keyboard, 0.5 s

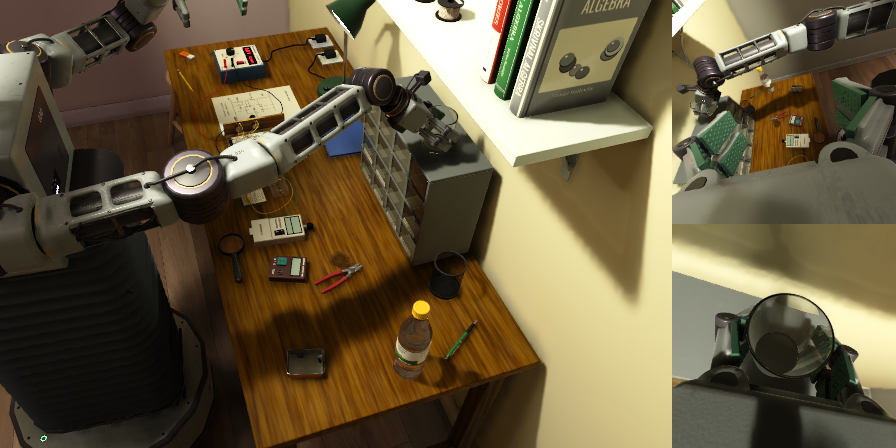R 256 770 1006, 74 63 24, 31 -1 -95, 71. L -236 559 1103, 37 52 -77, -91 3 -41, 112. Camera 1128, 2 73 68, 100 -2 0

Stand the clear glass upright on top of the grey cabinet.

R> f10 x16
